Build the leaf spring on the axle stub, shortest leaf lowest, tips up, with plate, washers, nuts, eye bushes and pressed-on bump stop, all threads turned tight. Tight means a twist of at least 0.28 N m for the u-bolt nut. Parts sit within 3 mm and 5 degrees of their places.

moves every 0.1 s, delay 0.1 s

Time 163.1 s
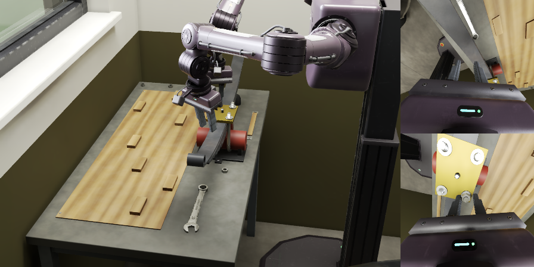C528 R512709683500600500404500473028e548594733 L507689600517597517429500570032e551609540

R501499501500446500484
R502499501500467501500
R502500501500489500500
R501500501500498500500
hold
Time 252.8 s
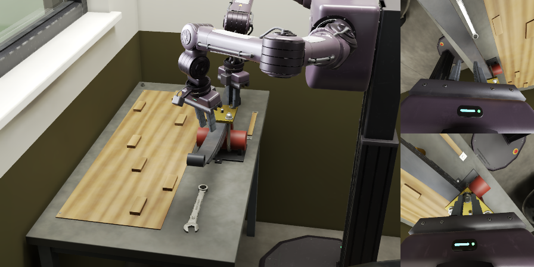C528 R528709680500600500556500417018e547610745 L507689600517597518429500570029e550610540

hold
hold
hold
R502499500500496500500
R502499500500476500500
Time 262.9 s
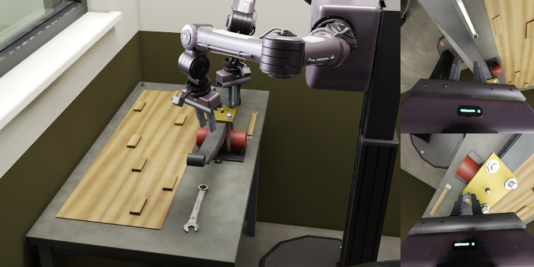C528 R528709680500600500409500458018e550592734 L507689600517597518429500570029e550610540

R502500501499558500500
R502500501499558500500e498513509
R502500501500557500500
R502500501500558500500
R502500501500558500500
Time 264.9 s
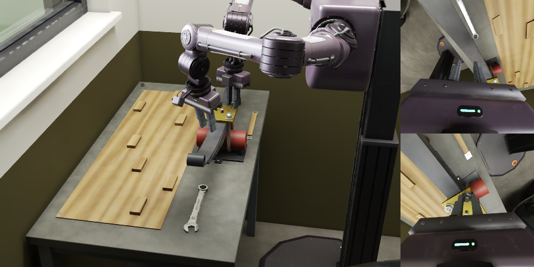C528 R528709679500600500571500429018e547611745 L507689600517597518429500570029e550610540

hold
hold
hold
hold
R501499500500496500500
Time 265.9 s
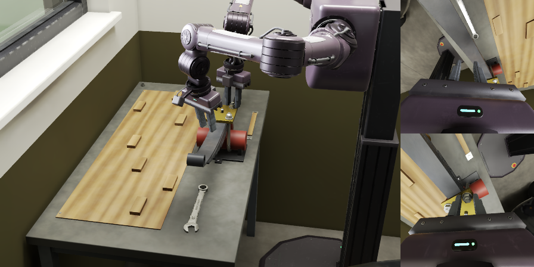C528 R528709680500600500586500449028e547609744 L507689600517597518429500570029e550610540

R501500501500445500500
R501499500500445500500
R501499500500444500500e501487492
R502500501500444500500
R502499501500445501500
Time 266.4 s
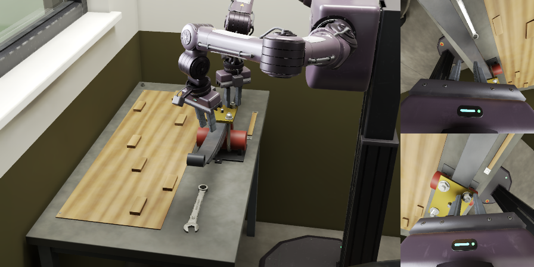C528 R528709680500600500587500549028e548602741 L507689600517597518429500570029e550610540

R501499501500445501500e502486491
R501500501500445500500
R501500501500445500500
R501499501500445500500e502487489
R501499501500445500500
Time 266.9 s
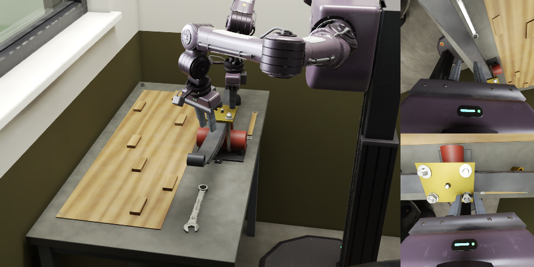C528 R528709680500600500501500600028e549595736 L507689600517597518429500570029e550610540

R502499500500445500500
R502499501500445500500
R501499501500444500500e500496495
R501500501500444500500e499502500
R501500501500449500472e499502500
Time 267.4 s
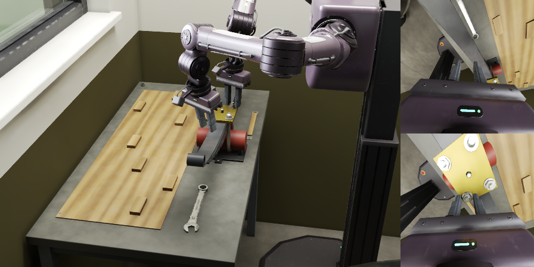C528 R528709680500600500414500551028e550589731 L507689600517597518429500570029e550610540

R501500501500469500500
R501499500500489500500
hold
hold
hold
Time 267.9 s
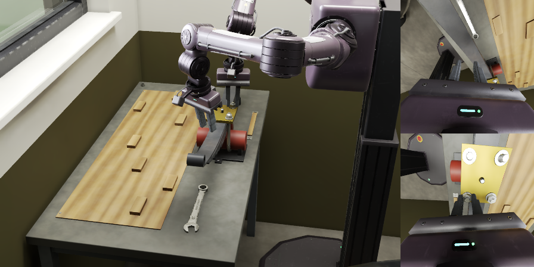C528 R528709680500600500400500504018e550589731 L507689600517597518429500570029e550610540

hold
hold
R502499501500522500500
R502499501499545500500
R502499501499554501500
R502499501500554501500
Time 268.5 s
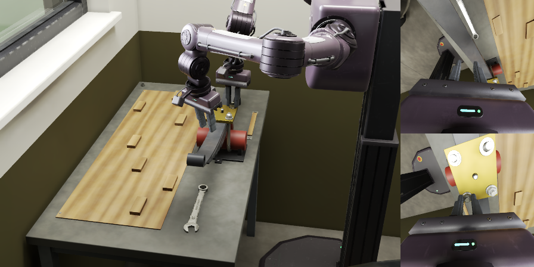C528 R528709680500600500411500546018e550592734 L507689600517597518429500570029e550610540

R501499501500554500500e496514508
R501499501500555500500
R501499501500555500500e498511508
R501499501500554500500
R501499501500554500500
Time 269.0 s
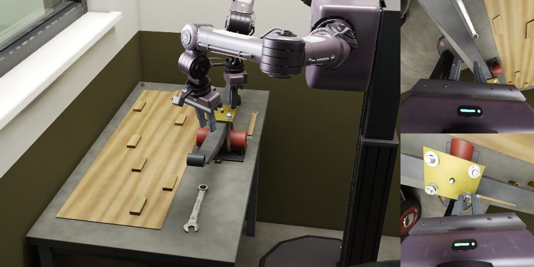C528 R528709679500600500494500600018e548599739 L507689600517597518429500570029e550610540

R501499501499554500500
R501499502499554500500e499512506
R501499502500555500500
R501499502500555500500
R501499502500554500500e499511504
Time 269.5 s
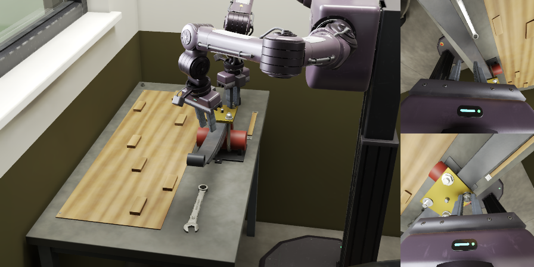C528 R528710679500600500582500557018e547606743 L507689600517597518429500570029e550610540

R501499502500554500500
R502499502500552500500
R502499502500543500500
R502499502500532500500e499504499
R502499502500528500500e500493497
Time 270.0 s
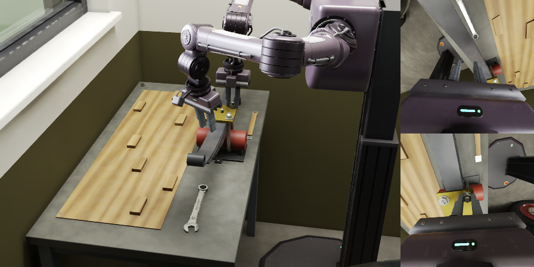C528 R528710679500600500596500471018e547613745 L507689600517597518429500570029e550610540

R502499502500525500500e500492496
R502499502500516500500
hold
hold
hold
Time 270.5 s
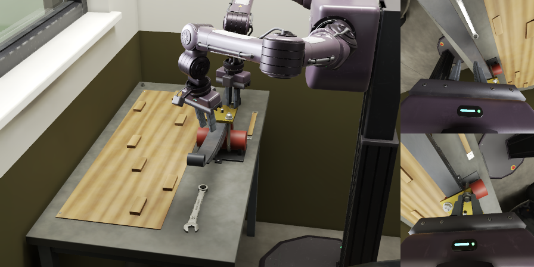C528 R528710679500600500583500445018e547611745 L507689600517597518429500570029e550610540

R502499502500500500511
hold
hold
hold
hold
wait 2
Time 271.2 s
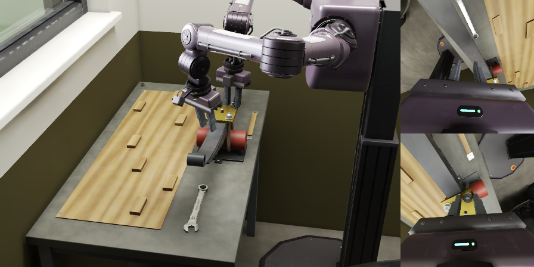C528 R528709680500600500583500444029e547611745 L507689600517597518429500570029e550610540

hold
hold
hold
R501487503
R500476507e507485504
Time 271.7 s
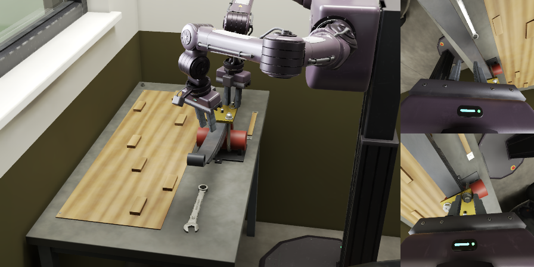C528 R528709680500600500583500445029e547611745 L507689600517597518429500570029e550610540

R494477521e514476510
R488485537500500500503e520480520
R484491547500501501500e523491526
R483495549499503501500e523499527
R483499549498505502500e523503526
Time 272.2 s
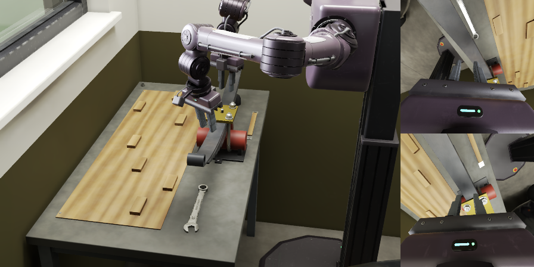C528 R521700696499600500583500444029e556602754 L507689600517597518429500570029e550610540

R483502547498507503503
R483505546498509504500
R482508547497510505500
R482510547496511506500
R482510546496512506500e519511516
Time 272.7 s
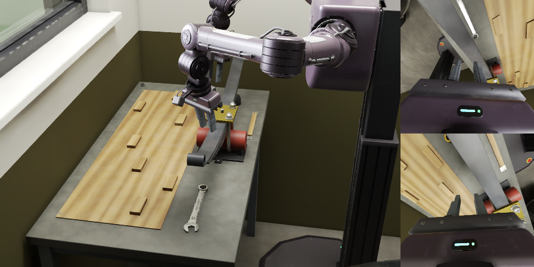C528 R510703722492600494573502431032e569606768 L507689600517597518429500570029e550610540

R482510546496512505500e515511512
R481509546496512506500e515511511
R482510546496512506500
R482510545496513506500e510517508
R482510546497513506500e508519507
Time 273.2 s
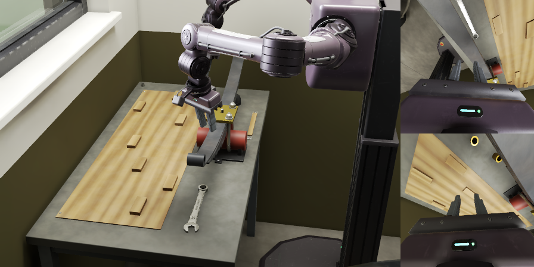C528 R499709747481597489555502416032e579613776 L507689600517597518429500570029e550610540

R482509546497514507500e504515504
R481509546497516508500e504510503
R481509547498517510500
R482509548499519511500
R481508548499522513500
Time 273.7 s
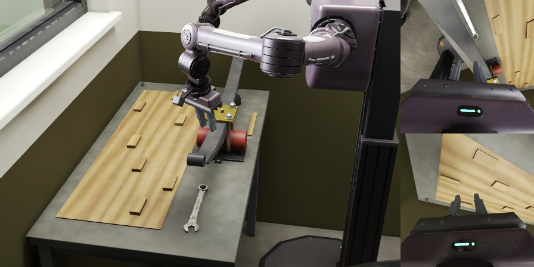C528 R488715773463593492527503404032e583620780 L507689601517597518429500570029e550610540

R481508549499524514500
R482508549500526515500
R483507548501526515500e495513499
R484506545501524514500
R487504535500519512500
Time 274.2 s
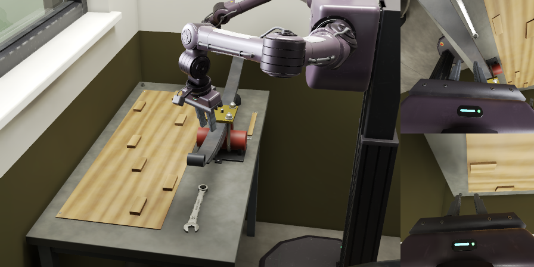C528 R477720800442580514481503402032e585628781 L507689601517597518429500570029e550610540

R491503524500514508500
R495500511500508505500
hold
hold
R501498499
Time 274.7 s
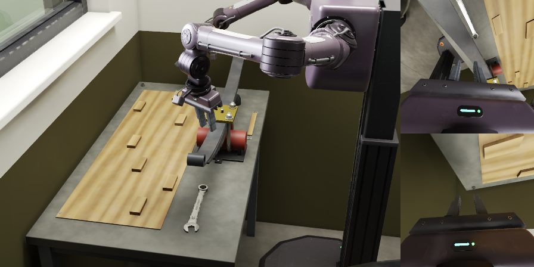C528 R473721809437574524464499407032e583632780 L507689601517597518429500570029e550610540

hold
hold
R500499498
R500499497
hold
hold
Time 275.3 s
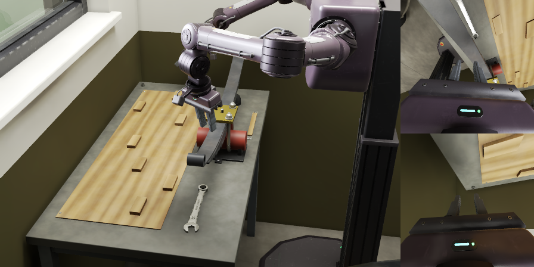C528 R473721809437574524464499407032e583632780 L507689601517597518429500570029e550610540

hold
B502500500
B509500500
B520500500
B530500500
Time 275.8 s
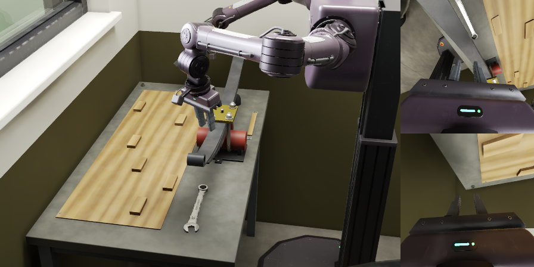C528 R472720809437574524464499407032e581633780 L505689601517597518429500570029e549610540

B537500500
B541500500
B542500500
B540500500
B536501500
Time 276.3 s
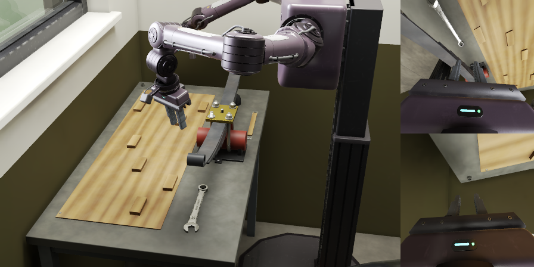C528 R449722813438574524464499407032e561633783 L483689605518597517429500570029e529610544

B528501500
B519500500
B509500500
hold
hold
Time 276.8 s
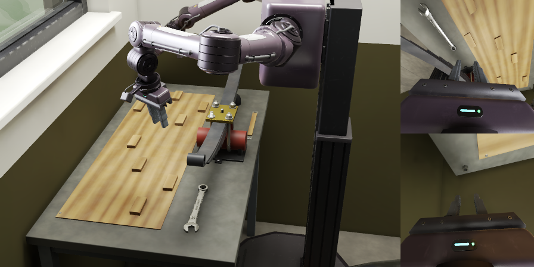C528 R438721815437574524464499407032e549632786 L472689607517597518429500570029e516611545

hold
hold
hold
hold
hold
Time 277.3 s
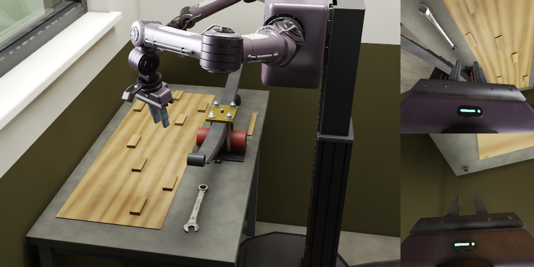C528 R439721815437574524464499407032e548633785 L472689607517597518429500570029e516610546

hold
hold
hold
R500502499e496504498 L500503499e497502502
R500509499e496511498 L501510500e497509502
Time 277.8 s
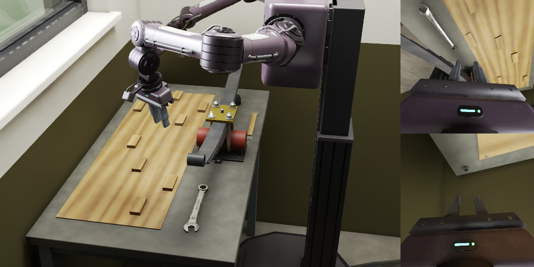C528 R439721815437574524464499407032e548632786 L473689607517597518429500570029e516610546

R501517499e496518498 L501518500e497516502
R501523499e495522498 L501523499e497519502
R501521499e496521498 L501521499e498519502
R502520499e497522499 L501520499e498520502
R502519500e497522499 L501520499e498520502
